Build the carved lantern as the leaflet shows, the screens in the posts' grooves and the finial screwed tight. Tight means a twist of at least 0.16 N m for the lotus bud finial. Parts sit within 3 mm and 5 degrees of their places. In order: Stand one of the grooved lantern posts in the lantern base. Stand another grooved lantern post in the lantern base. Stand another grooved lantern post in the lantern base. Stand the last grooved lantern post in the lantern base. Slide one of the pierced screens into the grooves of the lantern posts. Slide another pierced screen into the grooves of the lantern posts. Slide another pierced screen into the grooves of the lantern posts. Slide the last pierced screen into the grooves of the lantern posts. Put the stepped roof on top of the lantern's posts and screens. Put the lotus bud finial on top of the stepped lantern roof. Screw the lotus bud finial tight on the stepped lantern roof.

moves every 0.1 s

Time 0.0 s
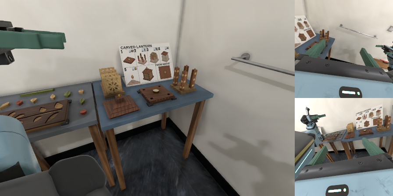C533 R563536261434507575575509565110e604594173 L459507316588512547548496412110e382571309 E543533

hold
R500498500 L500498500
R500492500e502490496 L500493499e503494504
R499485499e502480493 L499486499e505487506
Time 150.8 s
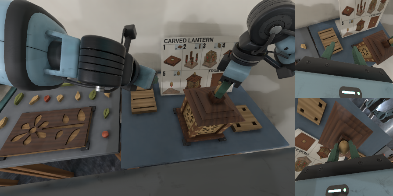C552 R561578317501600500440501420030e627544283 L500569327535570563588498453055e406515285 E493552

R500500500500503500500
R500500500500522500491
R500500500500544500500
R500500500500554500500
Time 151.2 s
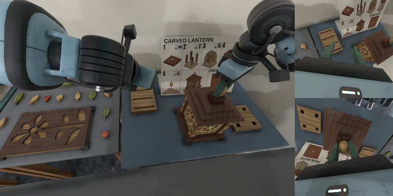C552 R561578316501600500412501452030e628544283 L500569327535570563588498453055e406515285 E493552

R500500500500555499500e500496500
R500500500500555499500
R501500501501555499500
R501500500501555499500
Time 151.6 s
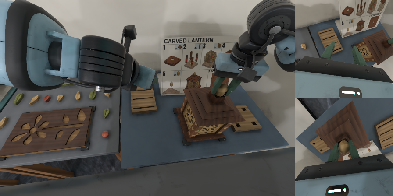C552 R561579317500600500405500531030e628543283 L500569327535570563588498453055e406515285 E493552

R501500500500555499500e500497500
R500500500500555499500
R500500500500555499500
R500500500500556499500
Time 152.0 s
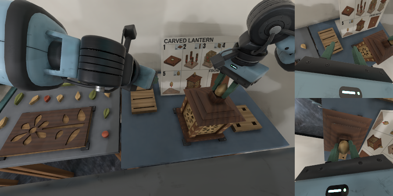C552 R561578317501600500458500591030e628542282 L500569327535570563588498453055e406515285 E493552

R501500500500555499500e500496500
R501500499500555499500
R500500499500556500500
R500500500500556500500
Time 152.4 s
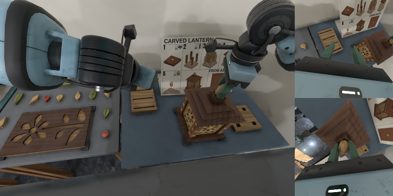C552 R561579317501600500539499592030e628541282 L500569327535570563588498453055e406515285 E493552

R500500500500555500500
R500500500500555500500e501496499
R500500499500555499500
R500500499500555499500
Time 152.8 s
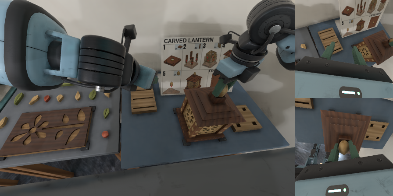C552 R561578316500600500594500535030e628540282 L500569327535570563588498453055e406515285 E493552

R500500500501555499500
R501500500501556499500
R501500500500556499500e501497499
R500500499500555499500
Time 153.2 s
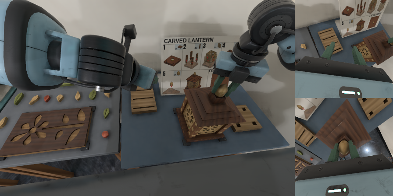C552 R561578317500600500589500454030e628540282 L500569327535570563588498453055e406515285 E493552

R500500499500555499500
R500500500500555499500
R500500500500555499500e499496501
R500500500499555499500
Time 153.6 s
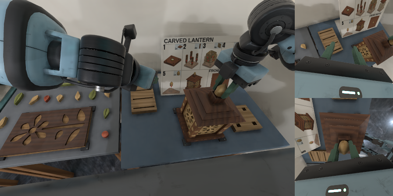C552 R561578316501600501528501404030e628539281 L500569327535570563588498453055e406515285 E493552

R500500499499552499500
R499500499499533500500
R499500500499512500500
hold
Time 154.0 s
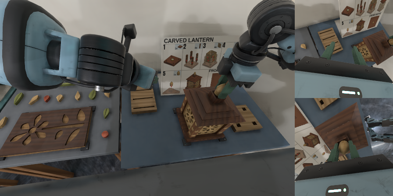C552 R561578316501600500488500401030e628538282 L500569327535570563588498453055e406515285 E493552

R500500500
R500500500500500500515
R500500500500500500512
R500500500499496500500
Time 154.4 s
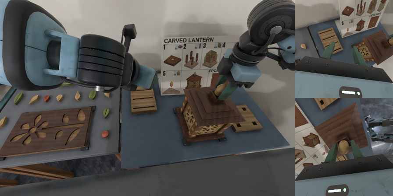C552 R561578316501600501489501401042e628538282 L500569327535570563588498453055e406515285 E493552

R500501500499477500500
R500501500499457501500e499498500
R500500500499447501500
R500499500500445501500
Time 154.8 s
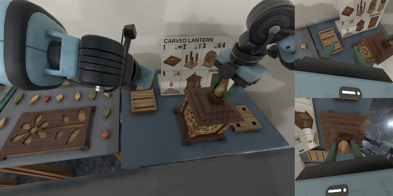C552 R561579317501600499550499413042e628539282 L500569327535570563588498453055e406515285 E493552

R500501500500445500500
R500500500500445500500
R500500500500445500500
R500500500500444501500e501500499
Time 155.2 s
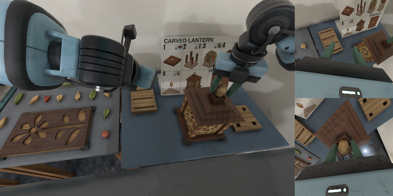C552 R561579317501600500597499477042e628540282 L500569327535570563588498453055e406515285 E493552

R500500500499444501500
R501500500499445500500
R500500500500445500500
R500500500500445501500e501501499
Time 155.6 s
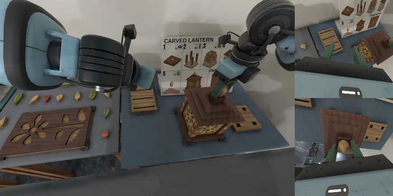C552 R561579317501600500583499556042e628541282 L500569327535570563588498453055e406515285 E493552

R500500500500444501500
R500500500499445500500
R500500500499445500500e499500501
R500500500499445501500
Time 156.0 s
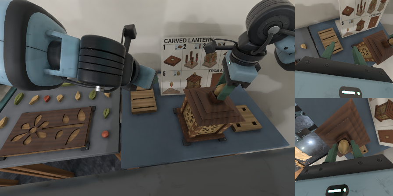C552 R561579317501600500515500599042e628541282 L500569327535570563588498453055e406515285 E493552

R500500500500445501500
R500501500500445501500
R500500500500444501500e500500500
R500500500499445500500
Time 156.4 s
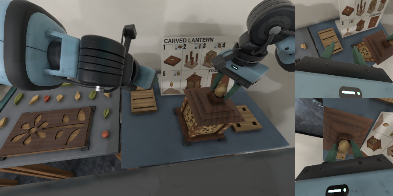C552 R561579316501600500437500578042e628542282 L500569327535570563588498453055e406515285 E493552

R500500500499445500500
R500499500500445501500
R500500500500444501500e499500500
R500500500500445500500
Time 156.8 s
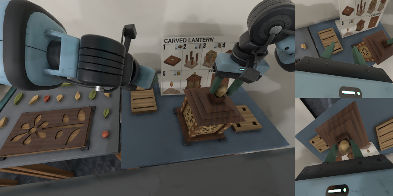C552 R561579317501600500400501507042e628543282 L500569327535570563588498453055e406515285 E493552

R500500500500445500500
R500501500499445500500
R500500500499445500500e501501500
R500500500500449501500
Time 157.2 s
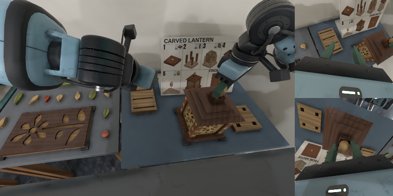C552 R561579316501600500426501433042e627544283 L500569327535570563588498453055e406515285 E493552

R500500500500467501500
R500500500500488500500
hold
R500500500500500500491
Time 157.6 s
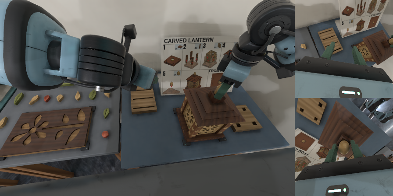C552 R561579317501600500441500419041e628544283 L500569327535570563588498453055e406515285 E493552

hold
R500500500500500500491
hold
R500500500500504500500
